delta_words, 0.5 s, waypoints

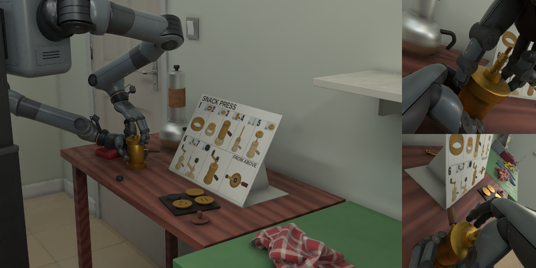R -232 507 1792, 0 100 0, 70 0 -71, 77, tips 16 0 124, 28 94 124, 6 93 125, -13 40 67. L -233 574 1795, 54 47 -70, -79 0 -61, 50, tips 18 -13 124, 26 -78 125, 6 -80 124, -14 -42 56. Base. Camera 616, 0 27 96, 100 0 0

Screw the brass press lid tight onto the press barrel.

R right 1 ccw 3 close 9t500504500i499494500m500495500r500500499 L right 0 tipaway 0 close 15t504457487i499523494m499522493r500501500 B500500500
